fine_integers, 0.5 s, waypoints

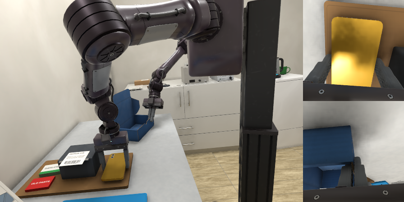R 389 -89 870, 0 64 -77, -100 0 0, 3. L 368 303 848, 0 0 -100, 92 39 0, 74. Base. Camera -4 777 1227, 39 -89 -26, -92 -37 -10
38950,-8889,87034,-18186,18181,6650,255,36763,30333,84822,-17398,-26119,15,7368,0,0,0

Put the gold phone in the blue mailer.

38948,-8886,86976,-18193,18181,6646,0,36746,30305,87777,-17413,-26133,0,6056,-1,-2,1
